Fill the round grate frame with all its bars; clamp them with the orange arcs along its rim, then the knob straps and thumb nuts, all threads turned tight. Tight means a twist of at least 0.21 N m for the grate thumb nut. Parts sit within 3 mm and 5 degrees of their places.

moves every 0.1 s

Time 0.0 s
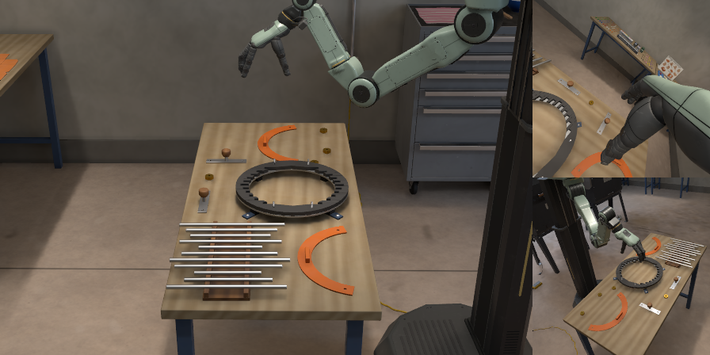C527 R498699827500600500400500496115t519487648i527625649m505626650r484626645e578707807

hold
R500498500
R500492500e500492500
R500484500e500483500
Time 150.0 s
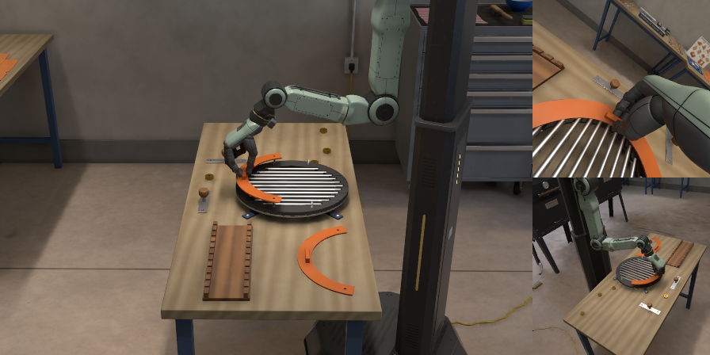C527 R480763779511599495401511501006t520540649i530566650m509566649r487552568e588718799

R500500500
R500500501
R500501501
R500504500
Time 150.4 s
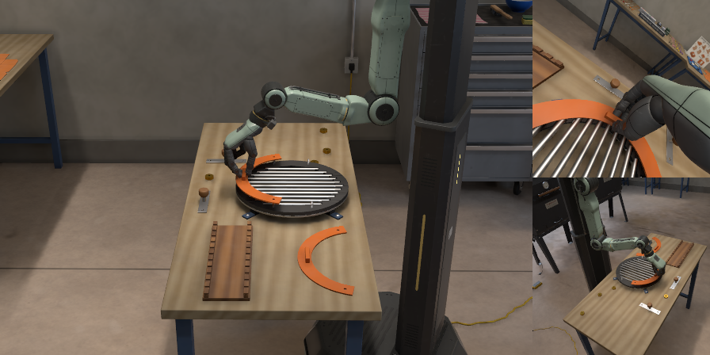C527 R480764780511599495401511501006t520540649i530566650m509566649r487552568e588718799

R501507500t502531487i498490496
R501508500
R500508500
R500507500
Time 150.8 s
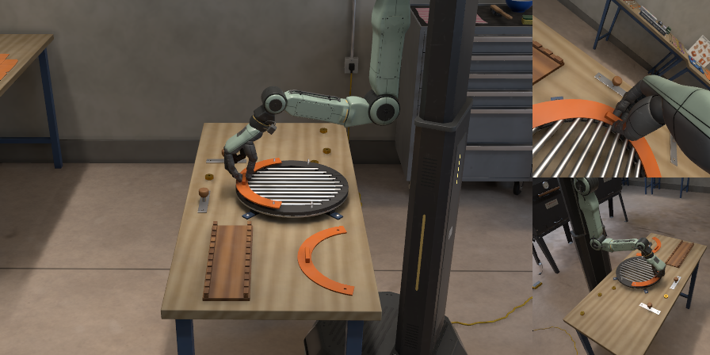C527 R480769779511599495401511501006t520540649i530566650m509566649r487552568e589718799

hold
R500499500
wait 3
R500500500t501516495i499495499m499493497
Rt500501500i500499500m500499500
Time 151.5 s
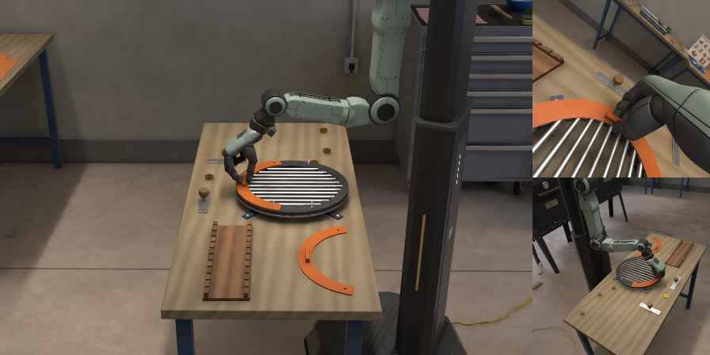C527 R480770779511599495401511501006t519540649i530566650m508566649r487552568e589718799

Rt500499500i500501500m500501500
R501500500
Rt500500499i500501499m500501499
Ri500501500m500501500
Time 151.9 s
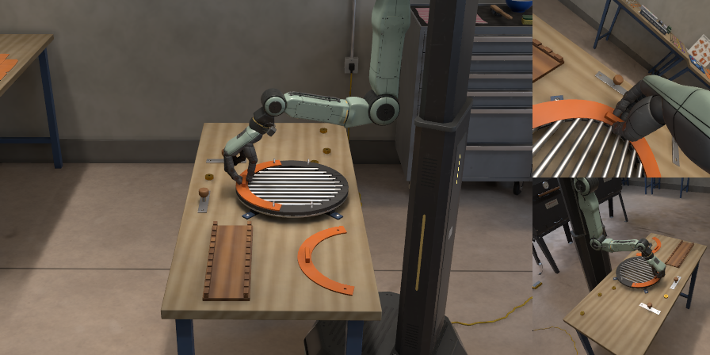C527 R480770779511599495401511501011t519538649i530568650m509568650r487552568e589718799

Rt500496500i500506500m500505500r500500501
Rt500494500i500510500m500510500r500498505
Rt500496500i500511500m500510500r500497508
Rt500501500i500509500m500506500r500497508
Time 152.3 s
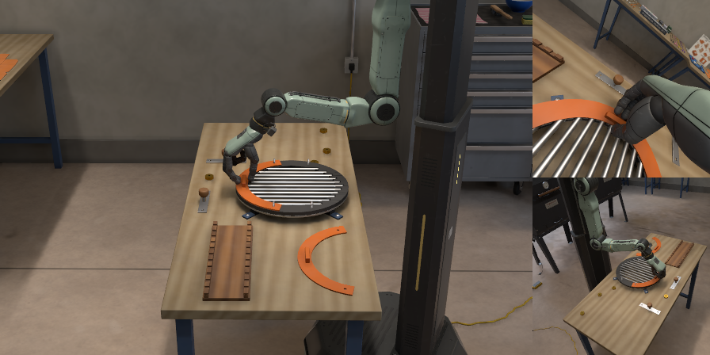C527 R480770779511599495401511501022t519534649i530574650m509574649r487551571e589718799

Rr500499506
Ri501503500m499501501
R500496500r500500502
R500487500i501500501
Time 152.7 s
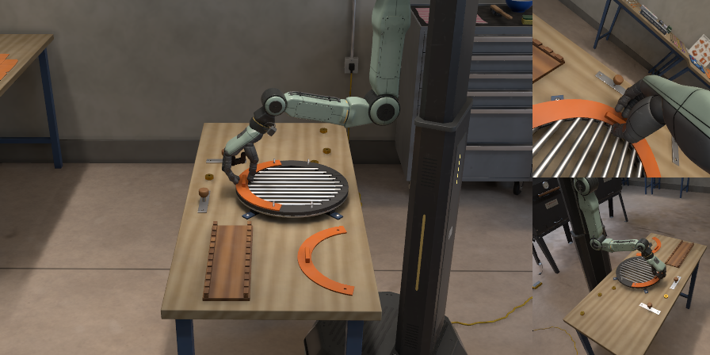C527 R480769779511599495401512501025t519536649i531581649m508578650r487549579e589718799

R498476494500497501500i500497500m500499500
R496469483500491501500i500496500r500500501
R494472474500486500500m501498500
R492482468500483500500i500498500
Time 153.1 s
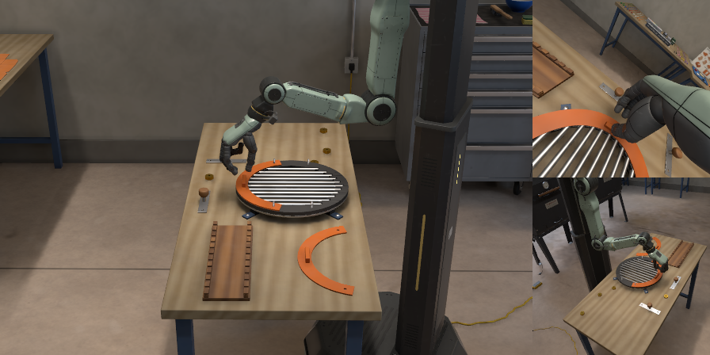C527 R479758773511599497401510489023t519536649i531578650m508577650r487549580e584718798

R491491466499482500500
R491496465499481501500
R492498466499481501500
R494499467499481501500
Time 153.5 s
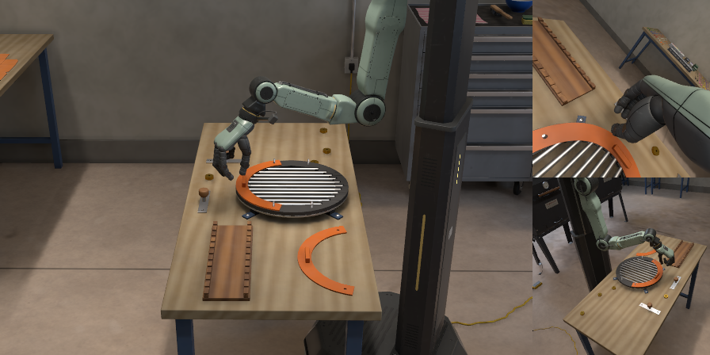C527 R475755758510599500408509462022t519536649i531577650m509576650r487549580e575718795

R494500469499481501500
R495500469499481501500
R496500470499482501500
R497500471499482501500
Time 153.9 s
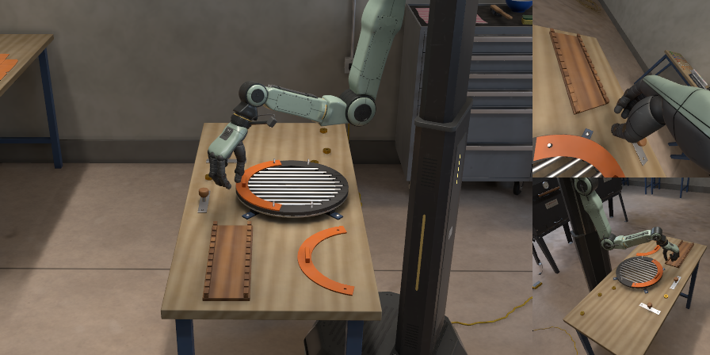C527 R472755744508600502423508437022t519536649i531577650m509576650r487549580e567716792

R498500472499481501500
R500500473499481500500
R501500474499482500500
R501499475499482501500
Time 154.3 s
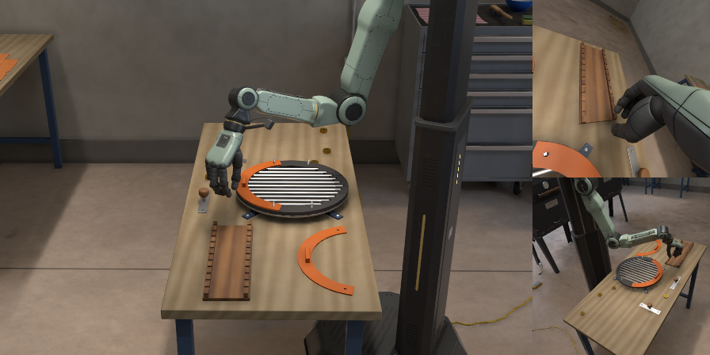C527 R472755732507600504444507418022t519536649i531576650m509576650r487549580e560714788

R502499475499481501500
R503500476499481500500
R504500477499482500500
R505499478499482501500
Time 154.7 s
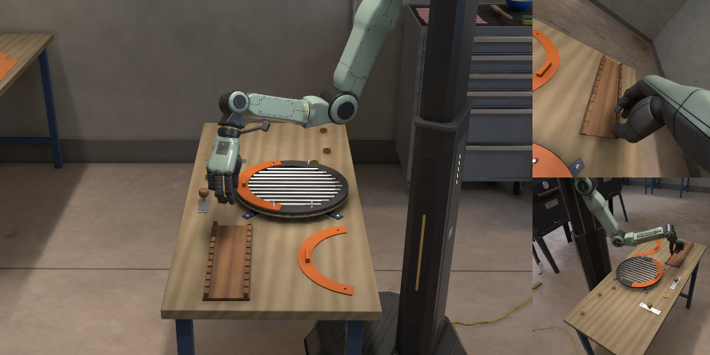C527 R473755722505600505469506405022t519536649i531576650m509576650r487549580e552711783

R507499479499481501500
R508499479499481500500
R509500481499482500500
R510500481499482500500
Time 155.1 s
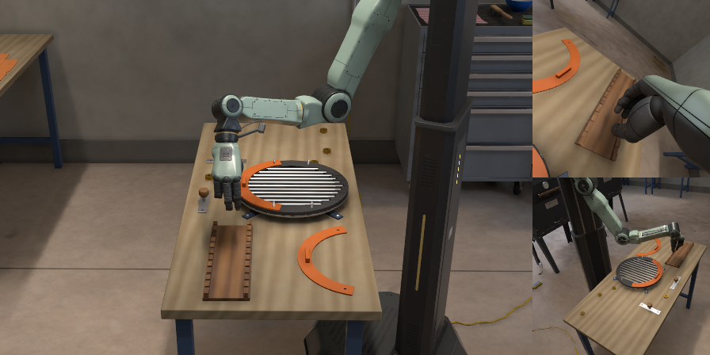C527 R476755712502600505498505400022t519536649i531576650m509576650r487549580e547707778

R511500482499481500500
R511499483499481500500
R513499484499482500500
R514499485499482500500
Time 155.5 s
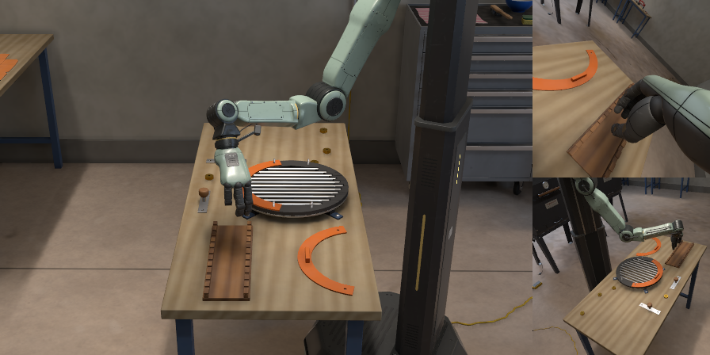C527 R481755705500600504526504404022t519536649i531576650m509576650r487549580e542704773

R516500486500481499500
R516500487500481499500
R517500487499482500500
R518500488499482500500
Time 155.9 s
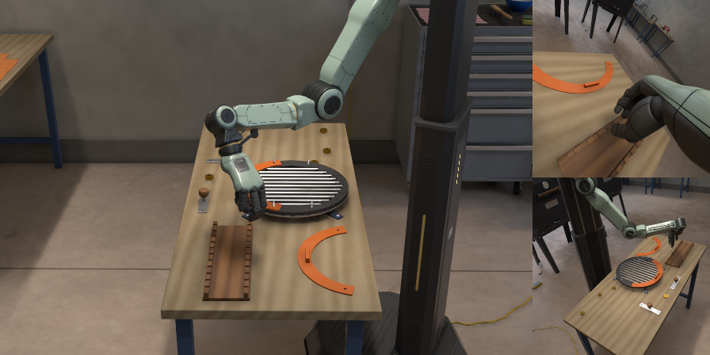C527 R488755698499600504552503415022t519536649i531576650m509576650r487549580e540700767

R520500489499481499500
R521499490499481499500
R522499491500482500500
R522500492500482500500
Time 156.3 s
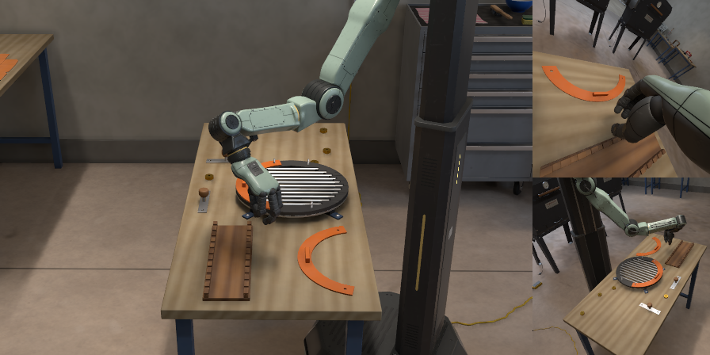C527 R497755694499600502575503433022t519536649i531576650m509576650r487549580e540698761

R524500493499481499500
R525500494499481499500
R526500495500482499500
R527501495500482499500
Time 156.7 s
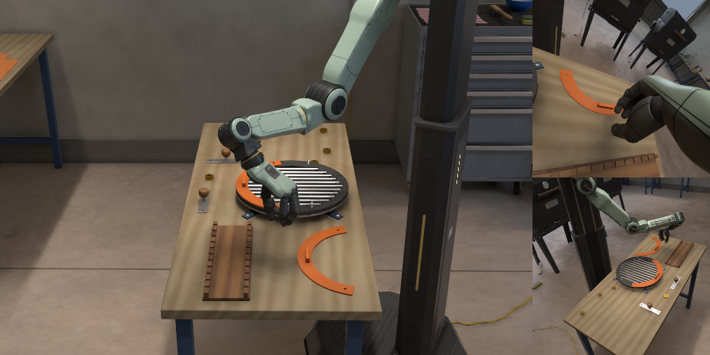C527 R508755691499600501590501457022t519536649i531576650m509576650r487549580e542697757

R528503495500481499500
R528505495500481499500
R528511495499482499500
R527521496499483499500
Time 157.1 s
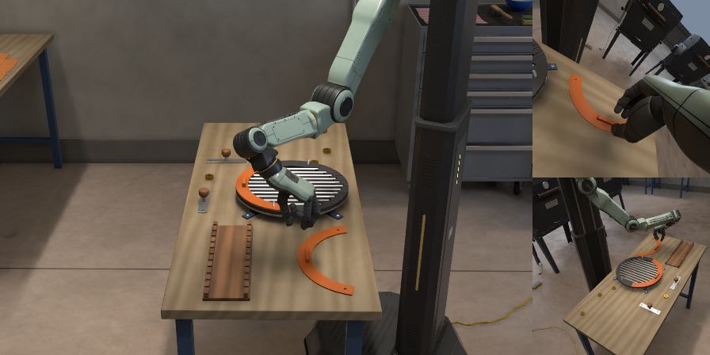C527 R520758688500600500599500485022t519536649i531576650m509576650r487549580e546697752

R521526497500487499500
R511523498500493500500
R504516500
R501507500
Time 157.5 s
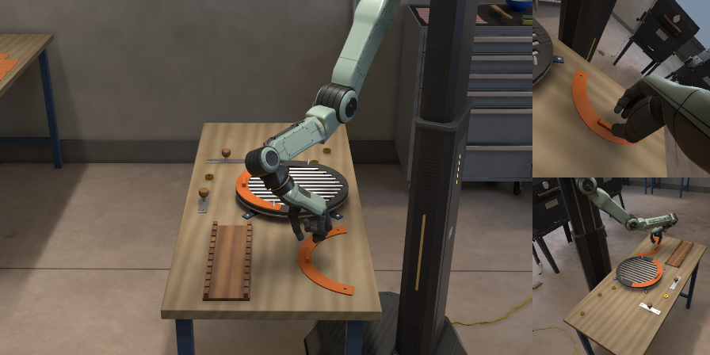C527 R527768687500600500600500498022t519536649i531576650m509576650r487549580e548696749

hold
hold
hold
hold
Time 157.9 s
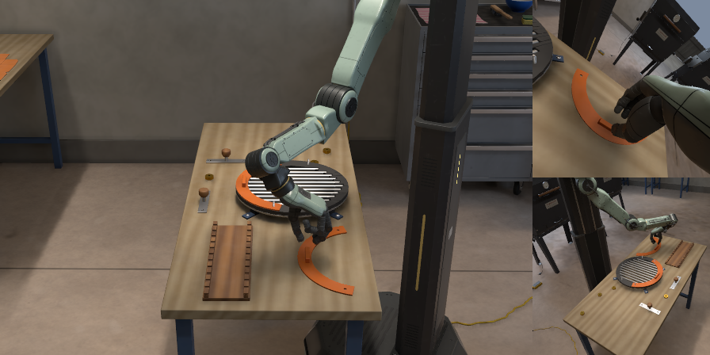C527 R526768687500600500600500497022t519536649i531576650m509576650r487549580e548696749

R499507500
R499515499
R499522499
R499525499
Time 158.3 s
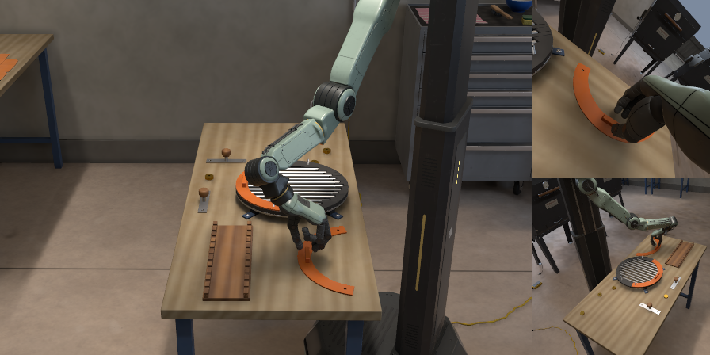C527 R526775687500600500600500497022t519536649i531576650m509576650r487549580e547694747

R499521500
R499514500
R500507500
hold
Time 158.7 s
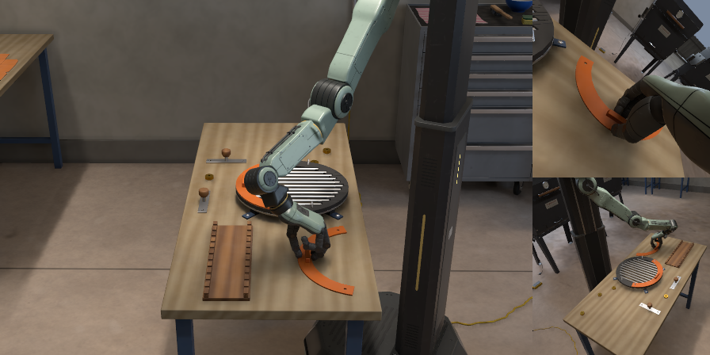C527 R526781687500600500600500497023t519535649i531576650m509576650r487549580e545691745

hold
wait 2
Ri500497500m500496500
Ri500496500m500494500
Ri500496500
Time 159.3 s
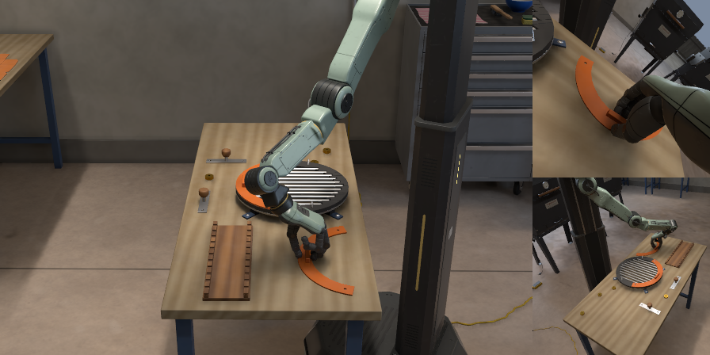C527 R526781687500600500600500497020t519534649i531574650m509574650r487549580e545691745

Ri500495500m499499499
Ri500495500
Ri500495500
Rt501512497i499496498m500494498r500500498
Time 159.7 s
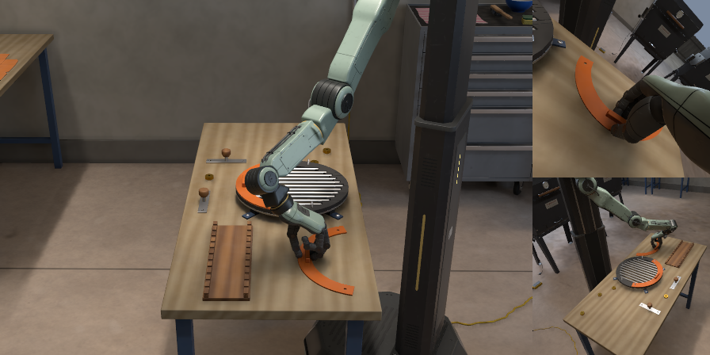C527 R526781687500600500600500497019t519534649i531570651m508573650r487549580e545691745

Rt502523493i498491496m500489496r500500496
Rt503532489i497487495m499485494
Ri497487495r500500496
Rr500500497
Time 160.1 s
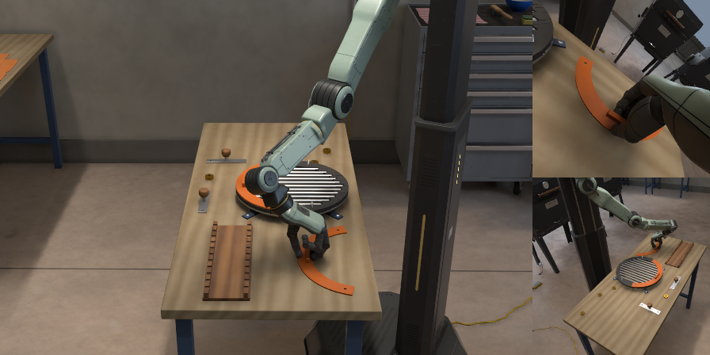C527 R526781687500600500600500497018t519535649i530570650m507573650r487549575e545691745

Rr500500497
Rr500501497
hold
Rr500501497
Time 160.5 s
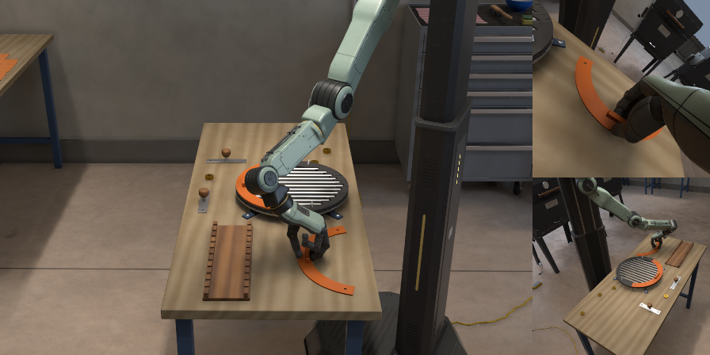C527 R526781687500600500600500497018t518535649i530570650m507573650r487550571e545691745

hold
R500496500500501500500r500501497
R500488500500502500500
R499475498500505500500
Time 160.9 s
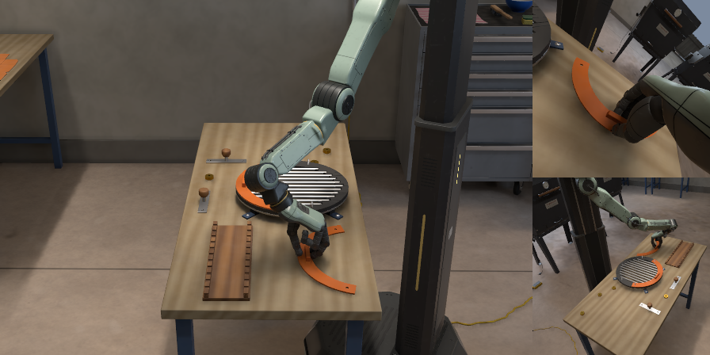C527 R526779687500600500600500495017t517535649i530570650m508573651r487551568e546693746

R497462495500510500500r500501499
R495454491500513499500
R492453485500512499500
R490461483500510499500
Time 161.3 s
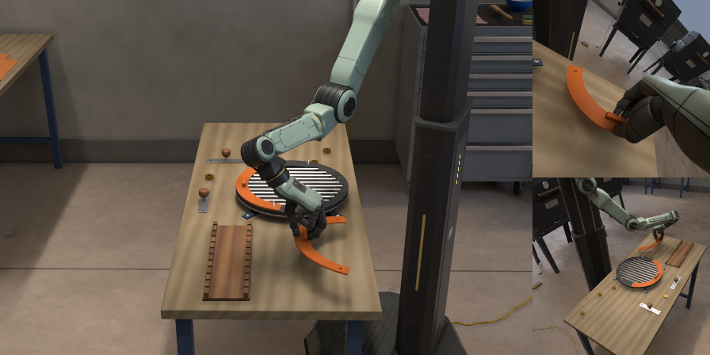C527 R523759681499600500597501477017t515536649i530570650m508574652r487552567e547696750

R492473485500508499500
R495484491500505499500
R498492497
hold
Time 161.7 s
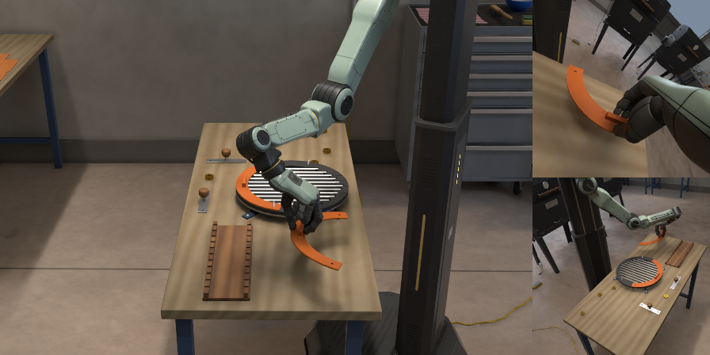C527 R521753678500600500596500471017t515536649i530570650m508574652r487552567e545694748

hold
hold
B498500500
B491500498
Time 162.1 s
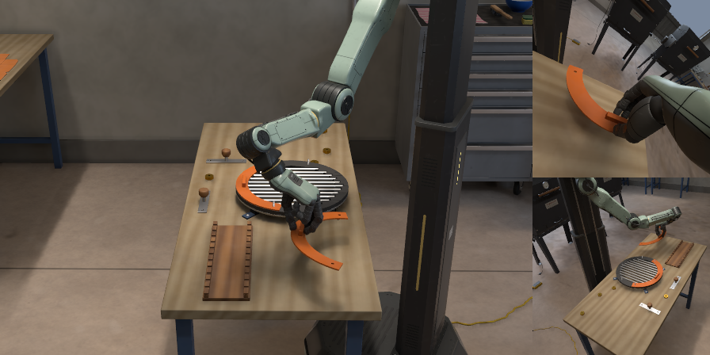C527 R521754678500600500596500471017t515536649i530570650m508574652r487552567e546694748

R501498500 B481500495
B471500491
B461500488
B453501486
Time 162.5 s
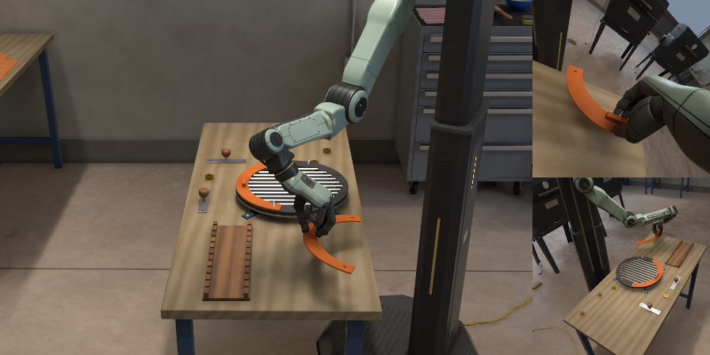C527 R529754675500600500595500469017t515536649i530570650m508574652r487552567e555694744

B448501485
R501498500500500499500 B445501485
B442501485
B442501484
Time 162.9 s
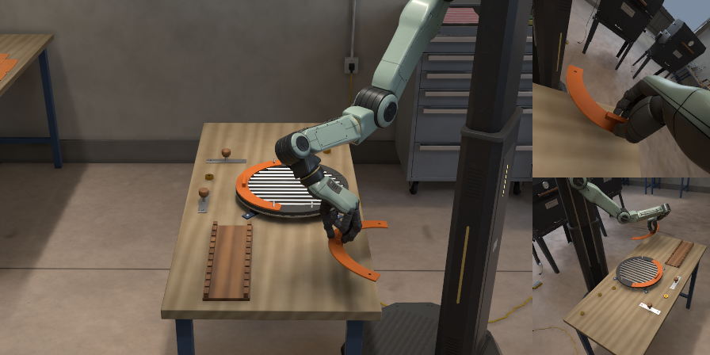C527 R547754666500600500593500464017t515536649i530570650m508574652r487552567e574694735

B444501485
B448501486
B454501488
B462500490
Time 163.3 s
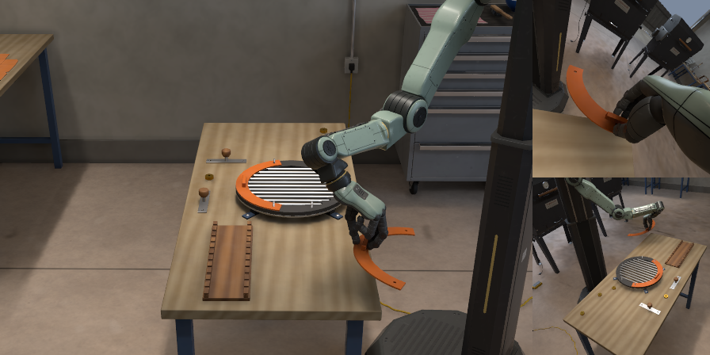C527 R561754659500600500592500460017t515536649i530570650m508574652r487552567e592694726

B471500493
B481500494
hold
R498498502 B503500494
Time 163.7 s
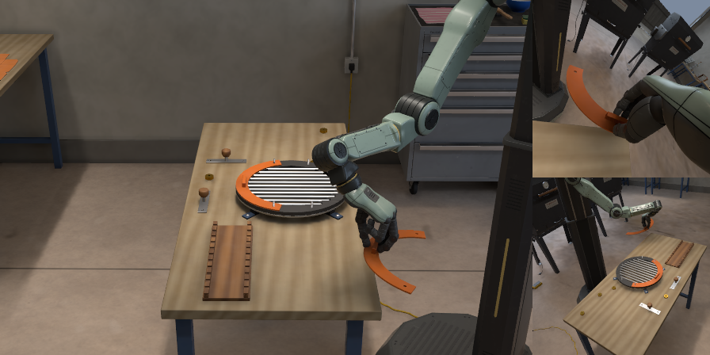C527 R567754656500600500591500459017t515536649i530570650m508574652r487552567e599694722

B514500485
B526499471
R498498503 B537499459
R497498504 B545498451
